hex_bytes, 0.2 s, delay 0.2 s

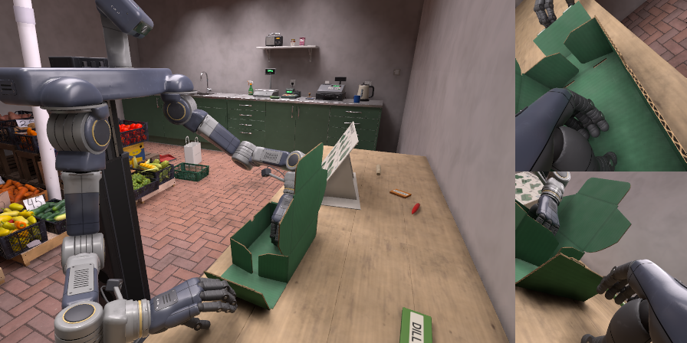R -80 462 441, 64 71 30, 65 -70 30, 55, tips 14 11 124, 21 82 125, 4 82 125, -13 82 122, -27 84 110. L 71 486 735, -1 100 7, 40 -6 91, 27, tips 14 -25 124, 21 -67 124, 4 -66 124, -12 -70 121, -27 -72 109. Base. Camera 503, 0 34 94, 100 -1 0

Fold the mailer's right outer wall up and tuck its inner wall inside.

7F481380C8008008006B6800800800800800800800800800800800800800800800800800800800800800A7F8008008007FF7E97F8800800800800800800800800800800800800
